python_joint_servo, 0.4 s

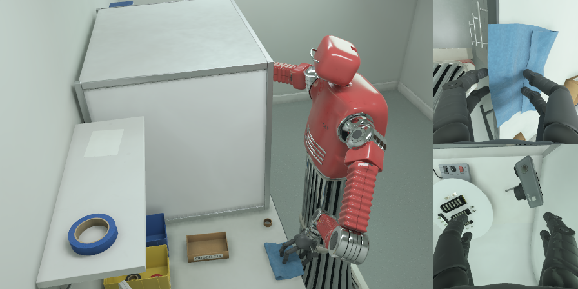R joints 81 52 -76 107 86 -98 -36, 477 -261 313, 0 0 -100, 0 100 0, 126, tips 18 -74 147, 18 74 147, -18 74 147, -18 -74 147. L joints 46 53 -123 125 -12 -71 -67, 253 237 -15, 50 0 -87, 87 0 50, 58, tips 18 37 147, 18 -37 147, -18 -37 146, -18 37 147. Torso joints 584. Camera 648 1299 1365, -9 -81 -58, -99 15 -5
right.servo_j([1.419, 0.913, -1.334, 1.868, 1.508, -1.704, -0.631])
right.gripper.move(0.126)
right.move_thumb(0.018, -0.074, 0.147)
right.move_index(0.018, 0.074, 0.147)
right.move_middle(-0.018, 0.074, 0.147)
right.move_ring(-0.018, -0.074, 0.147)
left.servo_j([0.801, 0.932, -2.141, 2.187, -0.204, -1.247, -1.167])
left.gripper.move(0.058)
left.move_thumb(0.018, 0.037, 0.147)
left.move_index(0.018, -0.037, 0.147)
left.move_middle(-0.018, -0.037, 0.146)
left.move_ring(-0.018, 0.037, 0.147)
torso.move(0.584)

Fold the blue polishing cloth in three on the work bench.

right.servo_j([1.418, 0.913, -1.335, 1.868, 1.507, -1.703, -0.631])
left.servo_j([0.791, 0.916, -2.171, 2.186, -0.233, -1.269, -1.150])
left.move_thumb(0.018, 0.038, 0.147)
